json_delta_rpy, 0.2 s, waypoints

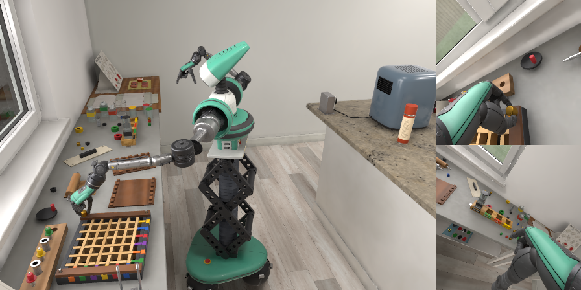R 319 -398 332, 1 1 -100, 99 17 1, 72, tips 15 -12 123, 15 105 124, 7 44 75, -10 40 66, -21 39 60. L 484 680 68, 0 0 -100, -79 -61 0, 10, tips 15 -28 124, 15 -61 126, 7 -45 63, -10 -43 56, -22 -42 50. Base. Camera -290 1728 962, 17 -88 -44, -98 -18 -1

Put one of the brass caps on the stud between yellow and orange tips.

{"right": {"position": {"x": 0.0, "y": 0.1, "z": 0.0}, "thumb": {"thumb_x": -0.2, "thumb_y": 0.3, "thumb_z": 0.1}, "index": {"index_x": -0.1, "index_y": 0.3, "index_z": 0.5}, "middle": {"middle_x": 0.0, "middle_y": 0.0, "middle_z": -0.1}, "ring": {"ring_x": 0.0, "ring_y": 0.1, "ring_z": -0.2}, "little": {"little_x": 0.3, "little_y": -0.5, "little_z": 0.5}}, "left": {"position": {"x": 0.1, "y": 0.0, "z": -1.3}, "grip": 0.09, "thumb": {"thumb_x": 0.1, "thumb_y": 0.0, "thumb_z": 0.0}, "index": {"index_x": 0.0, "index_y": -0.1, "index_z": 0.1}, "middle": {"middle_x": 0.0, "middle_y": 0.0, "middle_z": -0.1}, "ring": {"ring_x": -0.1, "ring_y": -0.2, "ring_z": -0.1}, "little": {"little_x": 0.4, "little_y": 0.0, "little_z": -0.1}}, "base": {"forward": 0.1, "left": 0.0, "turn_left": 0.0}}
